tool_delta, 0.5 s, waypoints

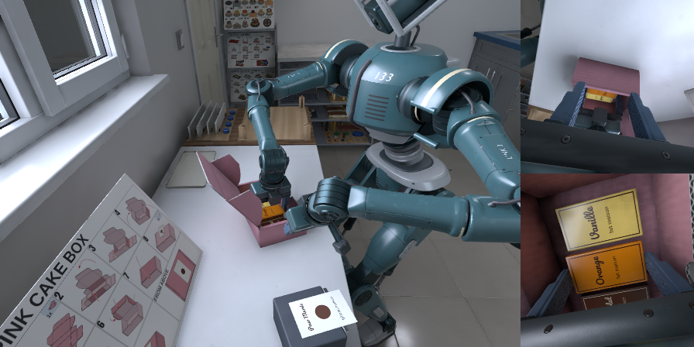R 2 615 738, -7 98 19, 94 0 35, 94. L 77 513 552, -20 82 54, -94 0 -34, 57. Base. Camera 641, -2 54 84, 100 4 0

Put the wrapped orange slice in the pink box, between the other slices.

R499500504500500500515 L500500500 B500500500
